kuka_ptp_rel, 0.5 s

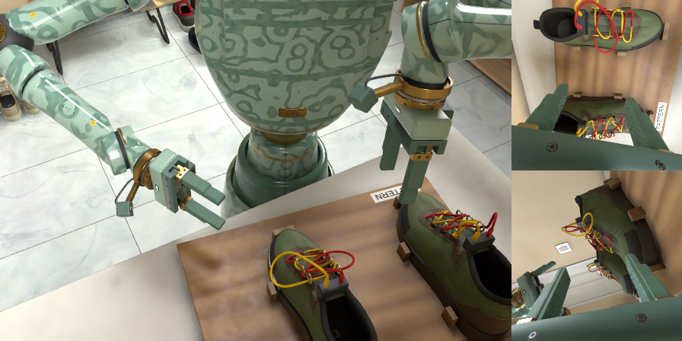R joints 58 71 -87 122 -107 -18 90, 453 -151 140, 58 81 -10, -11 -4 -99, 70. L joints 108 31 -79 100 -130 117 125, 515 108 288, 25 -7 -96, -96 -10 -24, 70. Torso joints 320. Base. Camera 1000 -104 862, -66 2 -75, 3 100 1

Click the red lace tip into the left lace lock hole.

L: PTP_REL {A1 0.08, A2 -0.16, A3 0.03, A4 0.01, A5 0.01, A6 0.10, A7 0.12}
